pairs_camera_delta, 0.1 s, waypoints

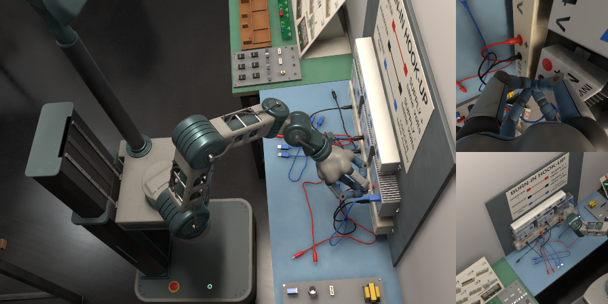R 362 101 1249, 71 61 35, 35 12 -93, 7, tips 0 -16 154, 9 0 151, 0 11 152, -12 0 154. Base. Camera 1377, -16 -47 -87

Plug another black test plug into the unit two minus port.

position x=+2 y=+0 z=-1 rotation rx=+0.2 ry=+0.5 rz=+0.6 grip=-7 thumb thumb_x=+0 thumb_y=+6 thumb_z=-3 index index_x=-7 index_y=+0 index_z=-4 middle middle_x=+0 middle_y=-9 middle_z=-5 ring ring_x=+12 ring_y=+0 ring_z=-7 | base forward=+0 left=+0 turn_left=+0.0
